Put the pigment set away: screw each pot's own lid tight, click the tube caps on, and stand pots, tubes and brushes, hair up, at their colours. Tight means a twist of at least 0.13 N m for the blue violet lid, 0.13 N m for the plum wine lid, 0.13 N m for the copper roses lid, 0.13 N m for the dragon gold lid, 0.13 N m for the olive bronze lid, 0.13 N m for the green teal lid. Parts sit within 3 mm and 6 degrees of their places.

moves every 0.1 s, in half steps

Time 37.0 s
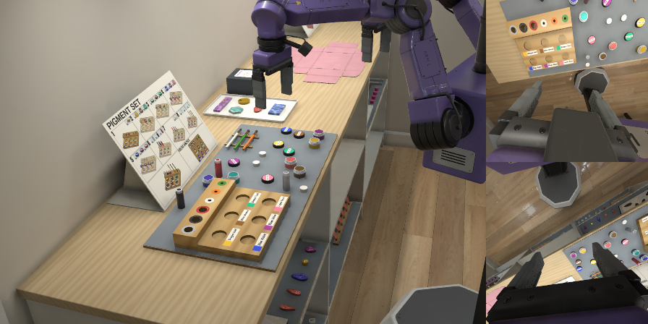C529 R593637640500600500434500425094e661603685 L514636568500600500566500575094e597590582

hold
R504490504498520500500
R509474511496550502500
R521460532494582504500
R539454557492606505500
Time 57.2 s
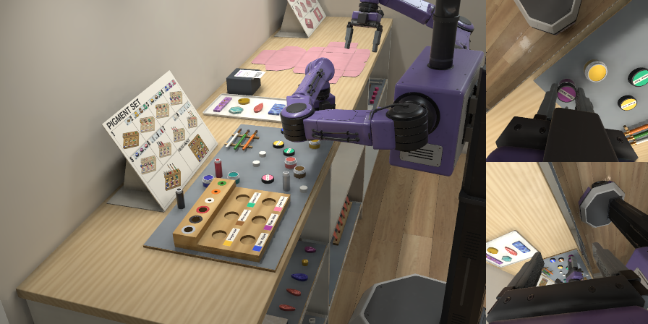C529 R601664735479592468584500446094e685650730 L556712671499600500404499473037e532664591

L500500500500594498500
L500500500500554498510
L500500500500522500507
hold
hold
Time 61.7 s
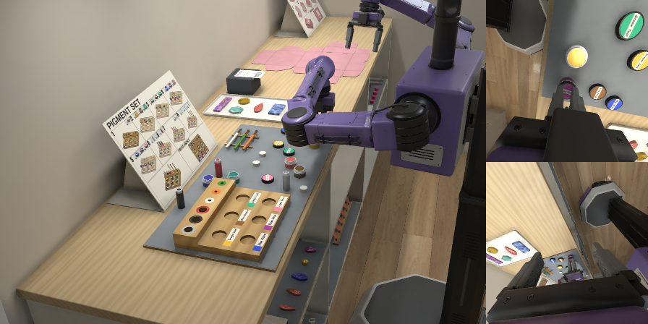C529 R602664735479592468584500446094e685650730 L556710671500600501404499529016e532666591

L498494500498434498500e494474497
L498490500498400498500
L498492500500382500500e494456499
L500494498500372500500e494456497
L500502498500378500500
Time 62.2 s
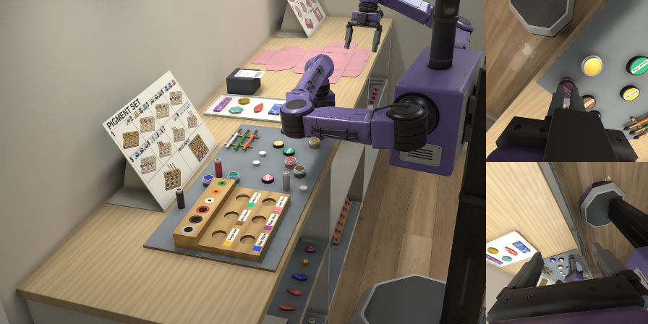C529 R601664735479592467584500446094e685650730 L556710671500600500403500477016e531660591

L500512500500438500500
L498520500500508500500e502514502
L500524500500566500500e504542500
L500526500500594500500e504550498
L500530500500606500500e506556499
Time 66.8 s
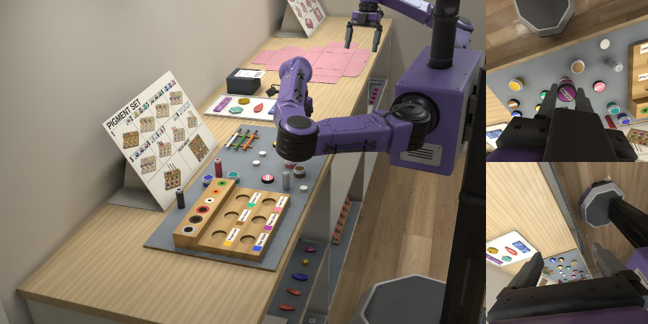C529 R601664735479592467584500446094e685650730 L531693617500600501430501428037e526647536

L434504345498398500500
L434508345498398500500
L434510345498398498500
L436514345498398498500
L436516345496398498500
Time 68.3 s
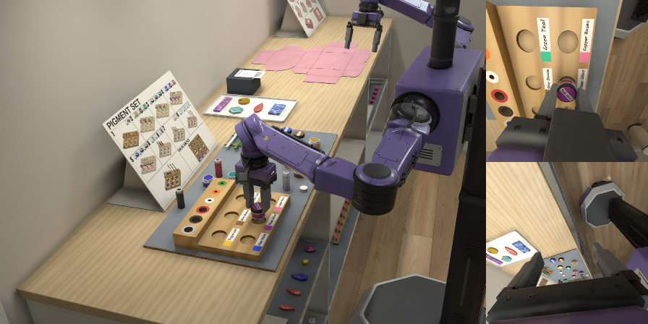C529 R601664735479592468584500446094e685650730 L500703548501600501587500451037e561656492

hold
L500500498
hold
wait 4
L502516502500500502500
L502528502
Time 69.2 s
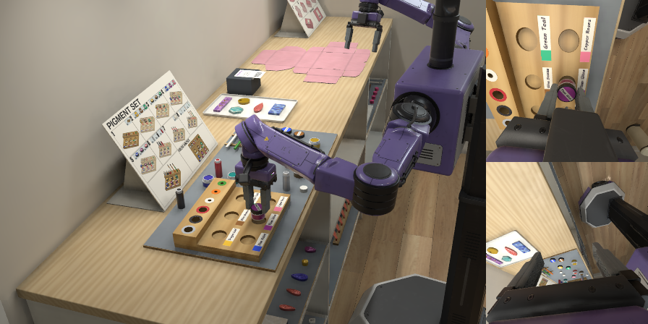C529 R601664735479592468584500446094e685650730 L500703548500600500588500452037e562656492

L502534502
L502528500
hold
hold
hold
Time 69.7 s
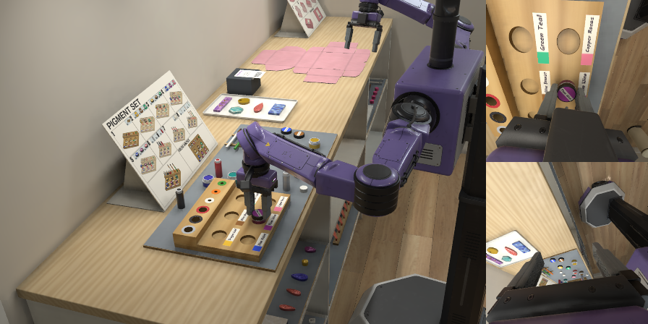C529 R601664735479592468584500446094e685650730 L501708548500600500588500452037e562657491

L500502500
hold
hold
L500500500498500500512
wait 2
L500500500
L500496500
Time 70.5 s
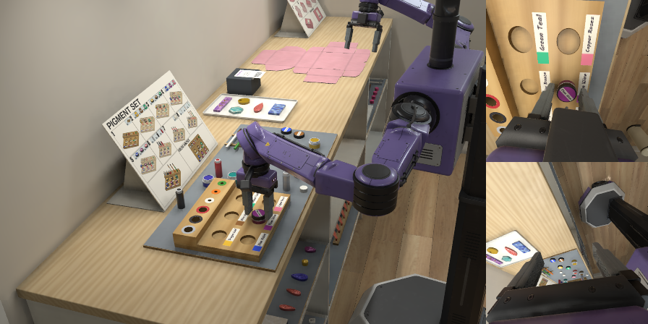C529 R601664735479592468584500446094e685650730 L501709549500600500588500452049e562656491

L500480500
L502462504500494500500
L507444529502470500500
L515434558500442500500
L526442602500420500500
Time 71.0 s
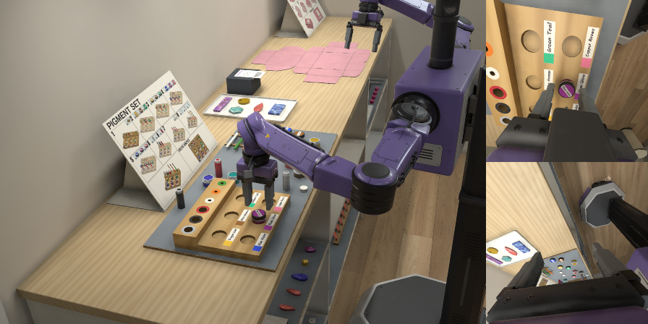C529 R601664735479592468584500446094e685650730 L502701552500600500593500464049e560655492

L536454635500408500500
L542472658500404500500e408476562
L547486667500402500500
L548498671502402500500
L548506673502402500500
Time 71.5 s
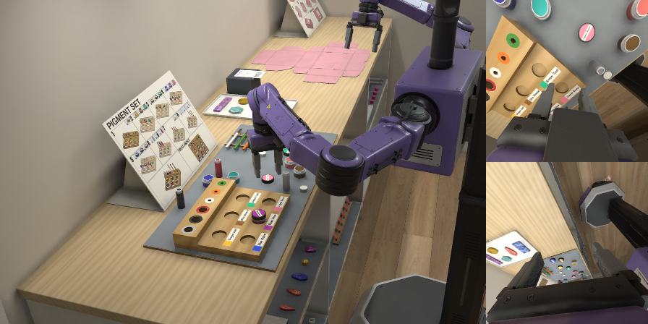C529 R601664735479592468584500446094e685650730 L510695581499600499596501527049e543650505

L548510673502402500500e409472624
L548516673502402500500
L548522673502400500500
L546528671502400500500e442470652
L547536669502402500500e455476658
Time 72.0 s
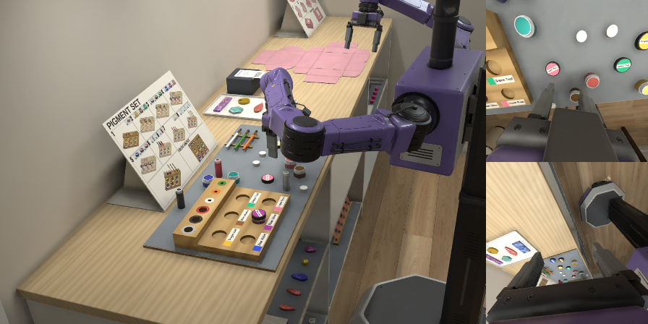C529 R601664735479592468584500446094e685650730 L519698615500600499558501581049e527644532

L545542664502402500500e471478660
L541548646504402500500e485484643
L532546623504402502500e496488622
L522542587504410502500e502492589
L513534558502420502500e503496559
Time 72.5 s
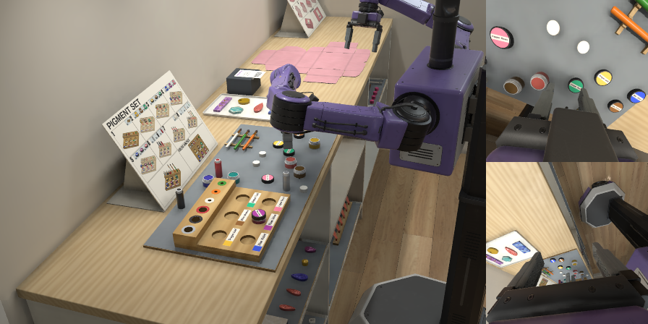C529 R601664735479592468584500446094e685650730 L527706641500600499502501600049e524640560

L506522531502444500500e504494535
Le502496514
L499504506502488500500
hold
hold
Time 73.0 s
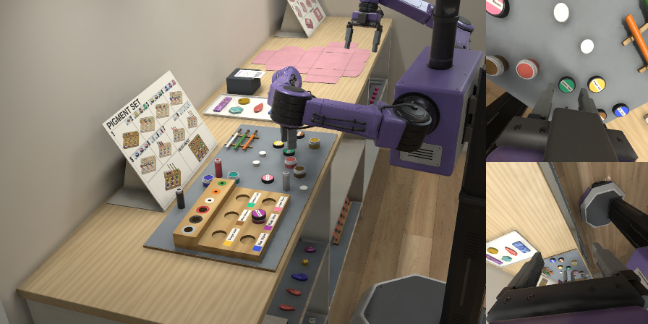C529 R601664735479592468584500446094e685650730 L528709647500600500472500596049e524639564

hold
L500514500
L500526500
L500536500
L500536500
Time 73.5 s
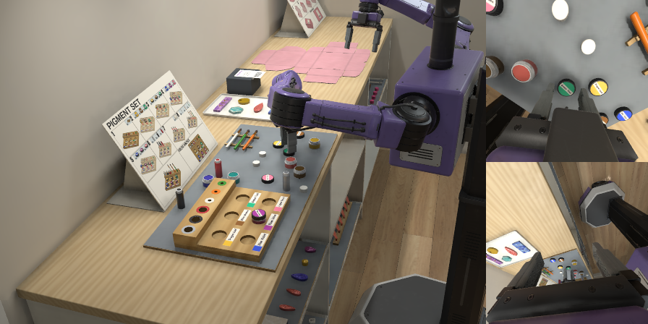C529 R601664735479592468584500446094e685650730 L528713647500600500472500596049e524641565

L500532500
L502524498e496520498
L500514498e498512500
L500506500502500500460e498508498
L500504500500500500460e500500500
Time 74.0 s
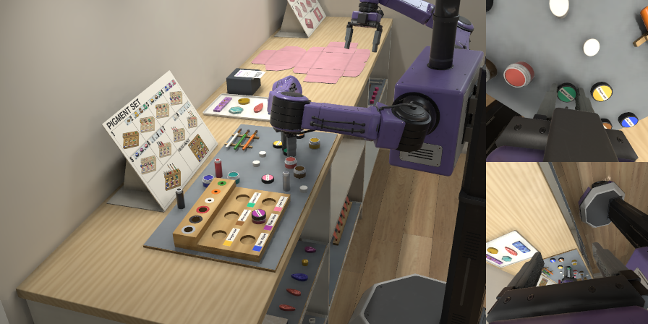C529 R601664735479592468584500446094e685650730 L528717647500600500472500596037e524643565

L500502500500500500463e500502502
hold
L500498500500498500500
L496482496500490500500
L491462491500480500500
L473440475500472500500e504466468
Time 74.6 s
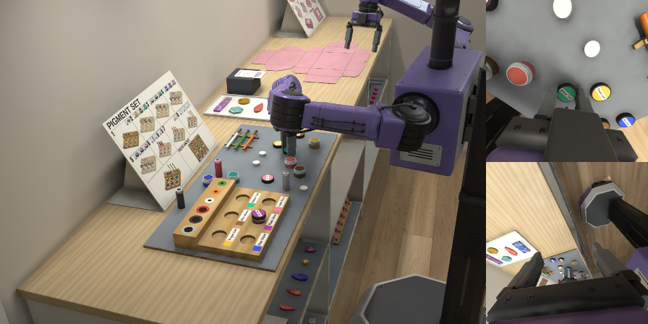C529 R601664735479592467584500446094e685650730 L528716646500600500470500595037e524642564

L453426456500468500500e504466450
L423428433500466500500e504470428
L402438410500466500500e506480416
L385454396500466500500e509488410
L378470389500466500500e510500415
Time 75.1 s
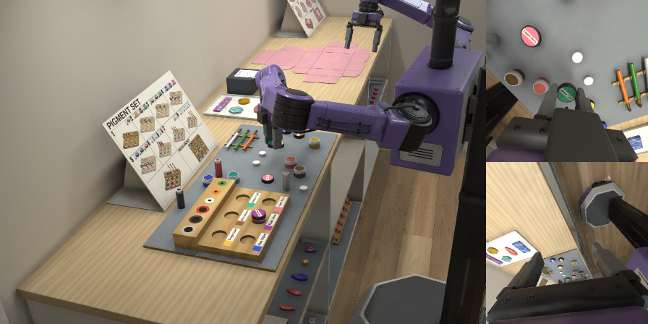C529 R601664735479592467584500446094e685650730 L513702633500600501447499585037e525637551

L374484387498466500500e511508423
L376498387498466500500e510514433
L387510396498466500500e508516447
L404518412498466502500e507516461
L429520435500466502500
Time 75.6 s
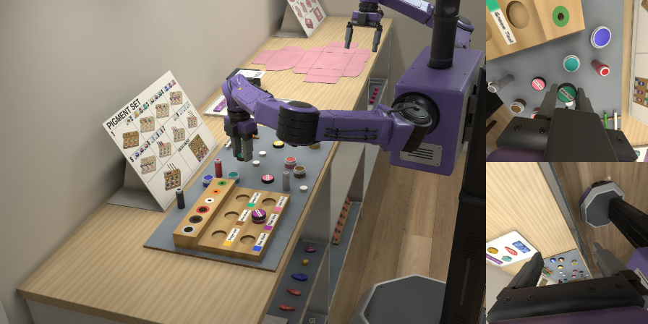C529 R601664735479592468584500446094e685650730 L489702613501600500429500570037e526639538

L451518456500468502500
L473512475500476500500
hold
hold
hold
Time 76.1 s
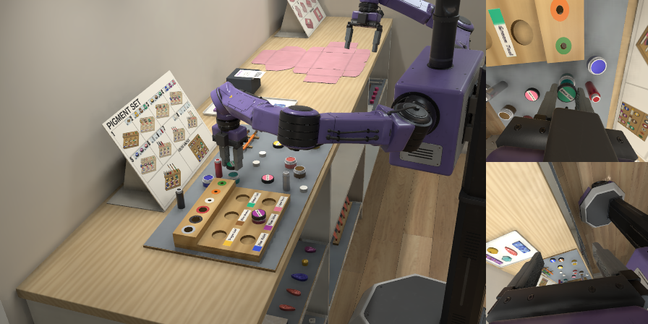C529 R601664735479592468584500446094e685650730 L483704607500600500419500559037e527640536

hold
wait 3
L500512500500500502500
L500524500
L500534500502500502500
L500536500
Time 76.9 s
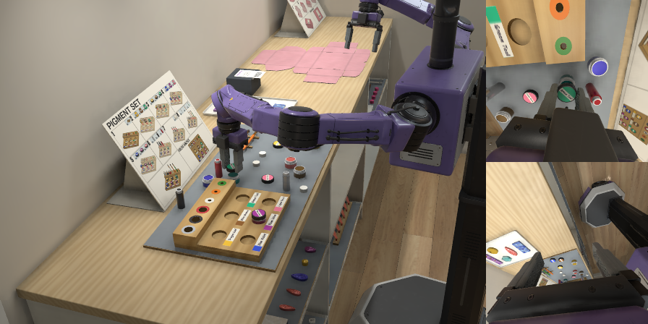C529 R601664735479592468584500446094e685650730 L483707607499600500419499559037e527641536

L500534500
L500528500500506500500
L500522500500532500500e498518498
L500516500500564500500e498522496
L500510500500600500500e499526494
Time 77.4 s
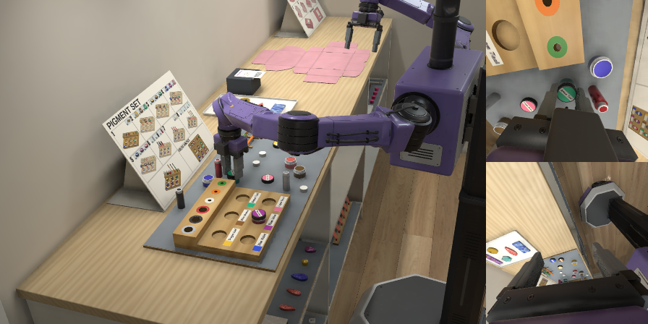C529 R601664735479592468584500446094e685650730 L483712607499600501424499566037e526644536

L500510500500628500500e499528494
L500510500500644498500e498526496
L500510500500652498500e498524498
L500510500500656498500e498528498
L500510498500656500500e498528498
